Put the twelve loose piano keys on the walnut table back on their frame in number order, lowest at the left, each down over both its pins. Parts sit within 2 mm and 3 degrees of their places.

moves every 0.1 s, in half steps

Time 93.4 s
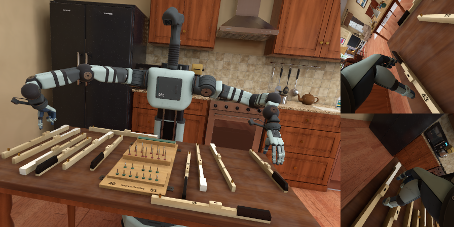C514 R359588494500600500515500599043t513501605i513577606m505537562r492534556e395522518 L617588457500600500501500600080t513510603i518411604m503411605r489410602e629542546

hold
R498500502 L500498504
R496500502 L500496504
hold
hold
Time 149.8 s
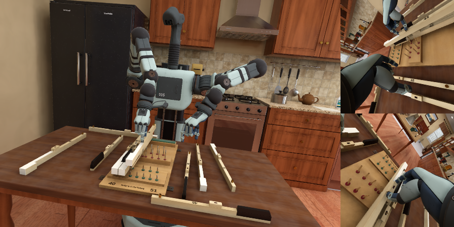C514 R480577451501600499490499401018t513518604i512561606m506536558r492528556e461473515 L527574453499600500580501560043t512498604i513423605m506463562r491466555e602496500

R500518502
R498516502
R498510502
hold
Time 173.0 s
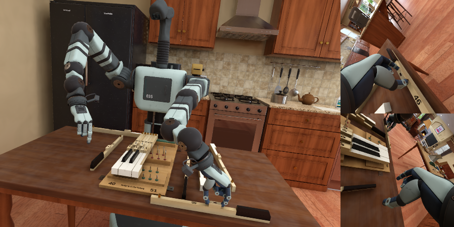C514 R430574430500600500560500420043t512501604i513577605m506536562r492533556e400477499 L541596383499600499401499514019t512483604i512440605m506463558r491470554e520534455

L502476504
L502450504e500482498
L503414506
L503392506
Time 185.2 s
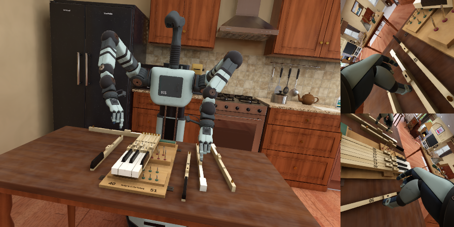C514 R447574478500600500559500419043t512501604i513577605m506536562r492533556e418477546 L541590451500600500510500600043t513499604i513423605m506463562r491467555e576489510

hold
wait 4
L500506502498500500500t500496500i500505500
L502514502496500502500t500492500i500508500
L502522502t500490500i500511500
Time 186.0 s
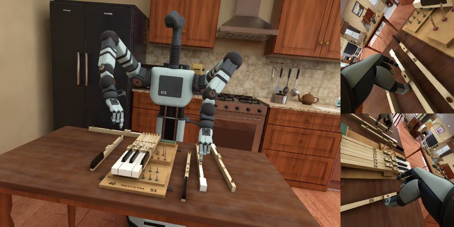C514 R447574478500600500559500419043t512501604i513577605m506536562r492533556e418477546 L541591451500600499510501600040t513497604i513425605m506463562r491467555e576490509

L502524502t500489500i500511500
L502518502t500490500i500505500
L500512502t500496500i500505500
L500506502t500499500
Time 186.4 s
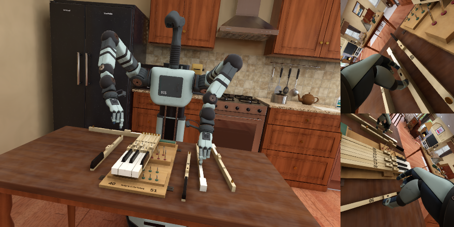C514 R447574478500600500559500419043t512501604i513577605m506536562r492533556e418477546 L541596451499600499509501600022t512484604i513436605m506463562r491467555e576493508

Lr500499500
Lt501494499i501508499m500500498r500499498
Lt501487497i501514497m500500497r500500497
Lt501485497i501515496r500500497
Lt501483497i502517496m500500497
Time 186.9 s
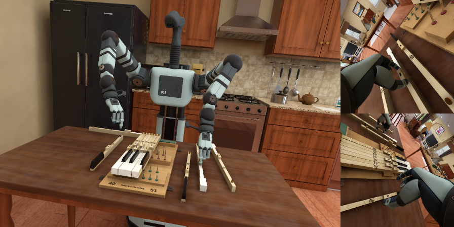C514 R447574478500600500559500419043t512501604i513577605m506536562r492533556e418477546 L541596451499600499510502600019t513483604i513440605m506463560r491466553e576493508

Lm500500497r500500498
Lt501483496r500500498
Lr500502500
Lt501484496
hold
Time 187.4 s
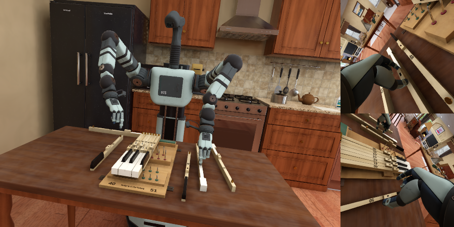C514 R447574478500600500559500419043t512501604i513577605m506536562r492533556e418477546 L541596451499600499509502600018t513483604i513440605m506463557r491469552e576493508

Lr500502501
hold
Lr500501501
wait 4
L500482502
L500458502
L498420500
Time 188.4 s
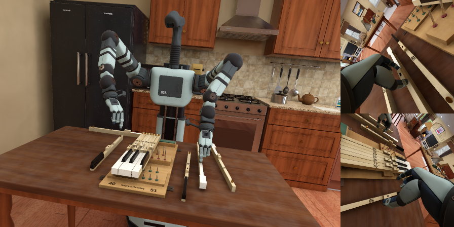C514 R447574477500600500559500419043t512501604i513577605m506536562r492533556e418477546 L541592451499600499510501600019t512483604i513440605m506463557r491469553e576490509

L494396503
L480402502e495452533
L460426500e478468518
L431458497502502498500
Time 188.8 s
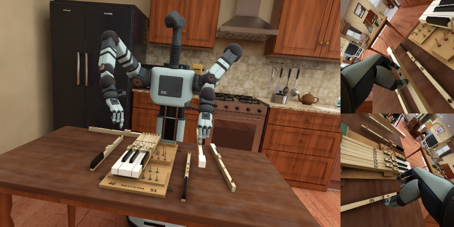C514 R447574478500600500559500419043t512501604i513577605m506536562r492533556e418477546 L536572451499600498510502600018t512483604i513440605m506463557r491469553e576479516

L405482494
L383496494502502500500
L371498496502504500500
L373496498502504500500
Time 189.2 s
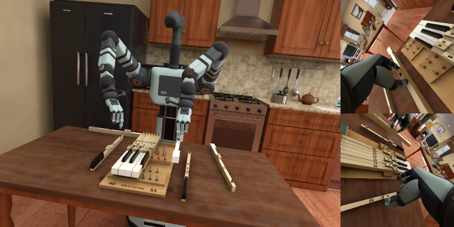C514 R447574477500600500559500419043t512501604i513577605m506536562r492533556e418477546 L512570449500600500512500599018t512483604i513440605m506463557r491469553e556480514

L387498500502504500500
L413504499
L439510498
L468512499500500500500
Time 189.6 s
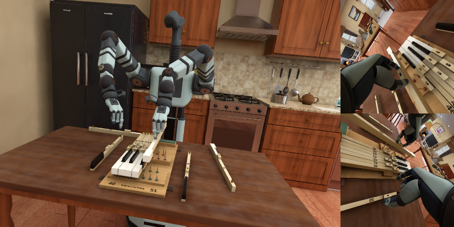C514 R446574478500600500559500419043t512501604i513577605m506536562r492533556e418476546 L491572449500600502514498599018t512483604i513440605m506463557r491469553e539486513

L488508501
hold
hold
L502498502
hold
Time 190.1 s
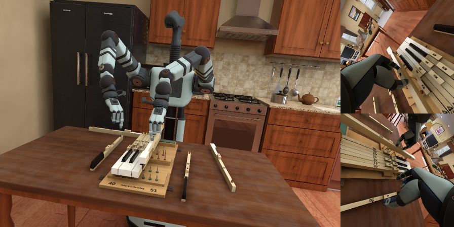C514 R447574478500600500559500419043t512501604i513577605m506536562r492533556e418476546 L489573449500600501514498599018t512483604i513440605m506463557r491469553e537487513

hold
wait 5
L504498504
hold
hold
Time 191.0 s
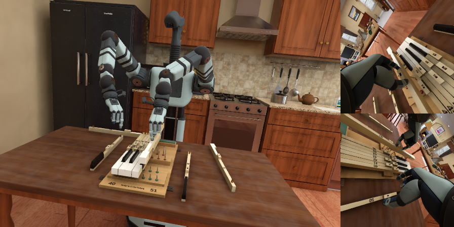C514 R447574478500600500559500419043t512501604i513577605m506536562r492533556e418476546 L490573449500600501514498599018t512483604i513440605m506463557r491469553e538487513

hold
L504504500502500502500
L506510497
L506510497502498502500
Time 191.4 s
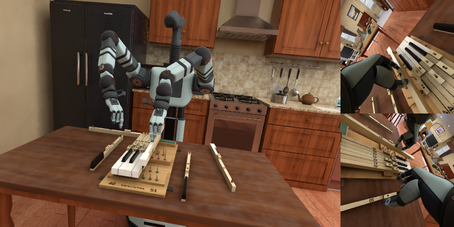C514 R447574478500600500559500419043t512501604i513577605m506536562r492533556e418476546 L490574449500600503513497599018t512483604i513440605m506463557r491469553e538488512

L504506500
L502508502
L502512504
L502516504
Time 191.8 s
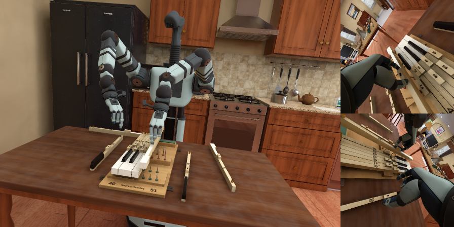C514 R447574478500600500559500419043t512501604i513577605m506536562r492533556e418476546 L490577449499600503513497599018t512483604i513440605m506463557r491469553e538489511

L502518502
hold
L502502502
hold
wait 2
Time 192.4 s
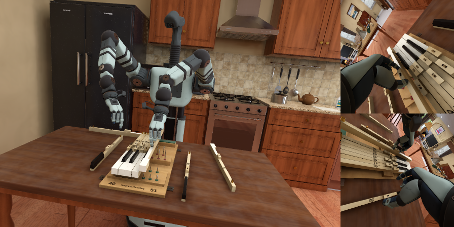C514 R447574478500600500559500419043t512501604i513577605m506536562r492533556e418476546 L490579448499600503513497599018t512483604i513440605m506463557r491469553e537491511

hold
L502502502498498502500
L502508502500498502500
L502512500504500500500
L502512500504502500500
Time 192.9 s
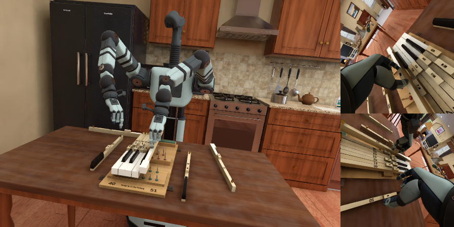C514 R447574478500600500559500419043t512501604i513577605m506536562r492533556e418476546 L490581448499600504512496599018t512483604i513440605m506463557r491469553e537492510

L502512502
L502514502
L502514504498500500500
L502512504496500500500
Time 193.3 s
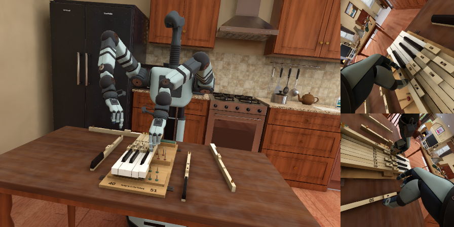C514 R447574478500600500559500419043t512501604i513577605m506536562r492533556e418476546 L490584448499600504513496599018t512483604i513440605m506463557r491469553e537494509

L502510504494500501500
hold
L502500504
hold
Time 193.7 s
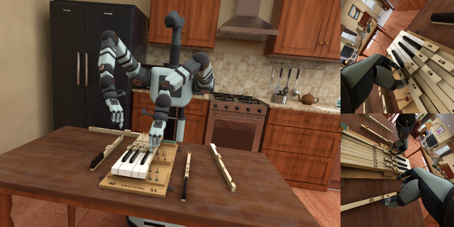C514 R447574478500600500559500419043t512501604i513577605m506536562r492533556e418476546 L490586448499600501513499599019t512483604i513440605m506463557r491469553e536495509

hold
L502498502
hold
Lt501488497i501513497r500501501
L502500502t500496499i500504499
Lt500501500i500499500r500499500
Lr500499499
L502494502i500499500
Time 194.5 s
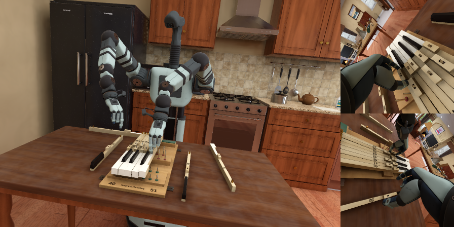C514 R447574478500600500559500419043t512501604i513577605m506536562r492533556e418476546 L490586448499600501513499599022t512485604i513439605m506463557r491469553e536495509

L502480502t501500500i500499500
L504464502t500502500i500497500
L514456497t500506500i500493500m500500502r500499501
L527458491500502500500t500509500i500490500m500500503r500498502
